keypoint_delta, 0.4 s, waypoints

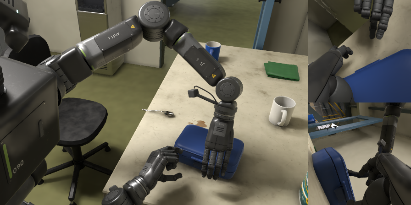R 79 651 602, 87 35 35, 4 -75 66, 37, tips 15 11 124, 15 82 125, 6 44 74, -10 40 66, -21 39 59. L 185 655 645, 8 97 22, 33 -23 92, 96, tips 15 35 107, 21 -130 107, 4 -130 108, -13 -131 105, -31 -125 84. Camera 1471, 0 58 82, 100 -1 0

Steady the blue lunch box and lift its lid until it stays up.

R517497507500498503501503495t500500500i500500500m500500500r500500501l500500500 L536515515498501500498500500t500502499i500500500m500500500r500500500l500500500
